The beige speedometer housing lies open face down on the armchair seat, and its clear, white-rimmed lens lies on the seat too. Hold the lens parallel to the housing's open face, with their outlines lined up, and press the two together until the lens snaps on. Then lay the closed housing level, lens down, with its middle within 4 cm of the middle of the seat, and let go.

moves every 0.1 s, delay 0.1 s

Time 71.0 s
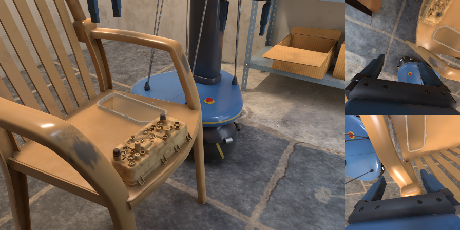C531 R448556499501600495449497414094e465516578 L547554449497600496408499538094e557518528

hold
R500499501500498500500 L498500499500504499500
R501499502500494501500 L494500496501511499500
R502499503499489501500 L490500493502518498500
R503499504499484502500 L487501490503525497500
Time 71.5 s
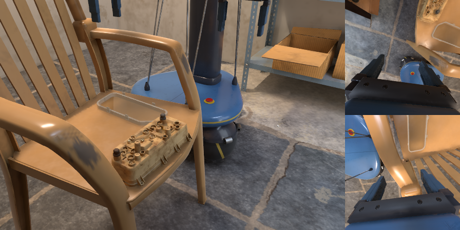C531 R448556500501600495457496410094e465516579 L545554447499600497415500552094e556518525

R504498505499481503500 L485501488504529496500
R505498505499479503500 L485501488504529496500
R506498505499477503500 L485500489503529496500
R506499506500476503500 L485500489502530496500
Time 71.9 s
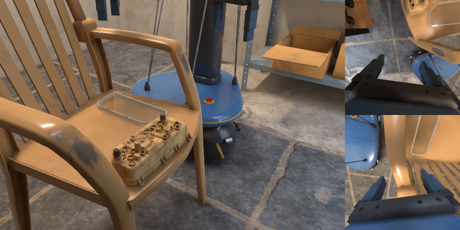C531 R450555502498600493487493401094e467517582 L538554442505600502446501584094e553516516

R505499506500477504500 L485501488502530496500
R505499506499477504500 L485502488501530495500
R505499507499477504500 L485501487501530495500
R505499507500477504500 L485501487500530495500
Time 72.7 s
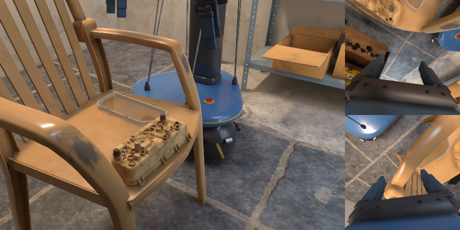C531 R455555508491599489556496417094e469518591 L525556431519598491534501594094e545513508

R505501506500477505500 L484500486498530496500
R505501507501477506500 L484501486497529496500
R505501507501478506500 L483502485496530496500
R505502507501478507500 L483502485496530497500
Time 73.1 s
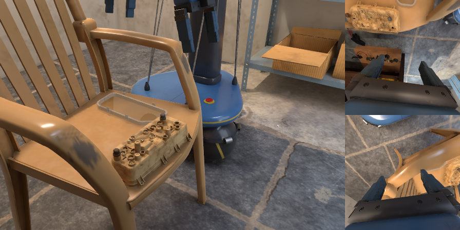C531 R457555511487598486581502441094e470518596 L517556425519596479573501569094e543512507

R505503507500478507500 L481501486496530497500
R505504507500478507500 L481501486495530498500
R505504507501478508500 L481501486495530498500
R505505508501479508500 L481501487495530499500
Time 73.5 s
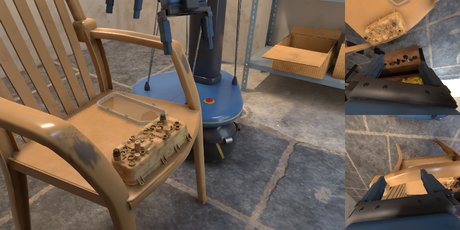C531 R459557514481596481595513472094e470518602 L509557418510593466596501529094e542512508

R505506508500480509500 L481500487495530500500
R505508508500480510500 L481500488494529500500
R505509509499480510500 L480500488494529500500
R505511509498481510500 L480501487495530501500
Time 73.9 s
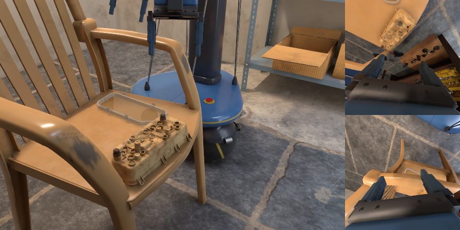C531 R461561517474593475596527502094e468518611 L500557413492590458599501484094e542513508

R505513509497484510500 L482501488495528501500
R505513508497487509500 L484501490495525501500
R504510506497490506500 L487500492496521501500
R502508505498494503500 L491500494497515501500
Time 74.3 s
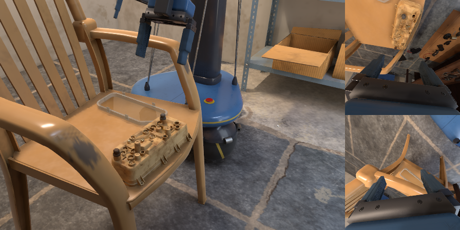C531 R463566521468588465589540520094e465516619 L493558408475587458586500448094e543511505

R501504503498498502500 L494500497499509501500
R501501501
L500500500500501500500
hold
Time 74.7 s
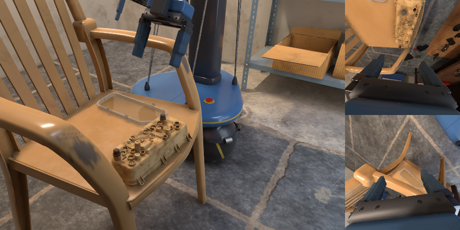C531 R464567521467587463588542521094e464515621 L491558408470587460581500441094e543511504

R500500500
R500502500 L500501500
R500507500e500508500 L500507500e500508500
R500514500e500516500 L500515500e500516500
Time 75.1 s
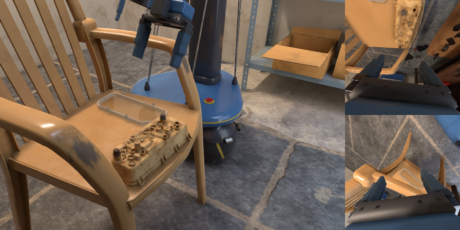C531 R464568521467587463588542521094e464516621 L491560407470586459581500441094e543512504

R500521500e500521500 L500521500e500521500
R500526500e500521500 L500525500e500521500
R500525500e500521500 L500525500e500521500
R500522500e500520500 L500522500e500521500
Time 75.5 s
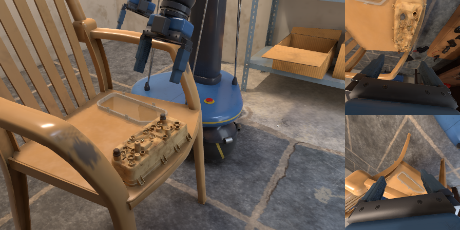C531 R464579521467587463588542521094e464526621 L491570408471587460581500441094e543521504

R500520500e500520500 L500520500e500521500
R500519500e500520500 L500519500e500520500
R500520500e500520500 L500519500e500520500
R500520500e500520500 L500519500e500520500
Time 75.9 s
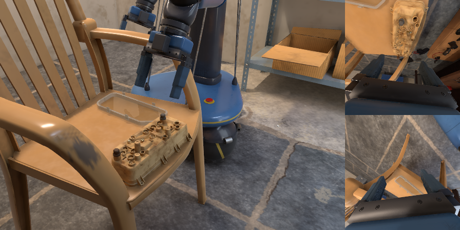C531 R464588521467587463588542521094e464535621 L491579407471587460581500441094e543530504

R500519500e500520500 L500519500e500520500
R500518500e500520500 L500519500e500520500
R500515500e500520500 L500516500e500520500
R500509500e500516500 L500509500e500517500
